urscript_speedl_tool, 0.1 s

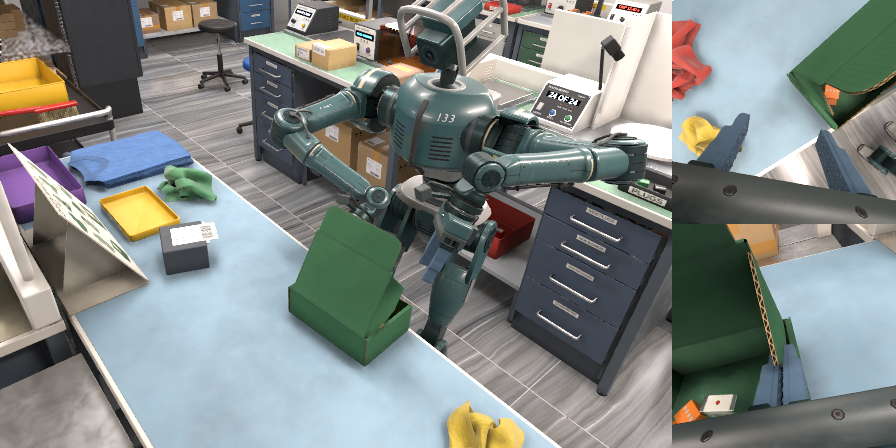R -5 767 975, -63 44 -64, -71 1 71, 2. L 200 626 789, -38 90 -20, 10 25 96, 70. Base. Camera 1726, 2 56 83, 100 -4 0

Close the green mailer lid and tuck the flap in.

speedl(in_tool([0.000, 0.000, 0.000, 0.00, 0.00, 0.00]), a=5) # right
rq_move(255) # right
speedl(in_tool([0.126, -0.125, -0.046, -0.48, -0.46, 1.26]), a=5) # left
rq_move(92) # left
set_base([0.000, 0.000, 0.00])
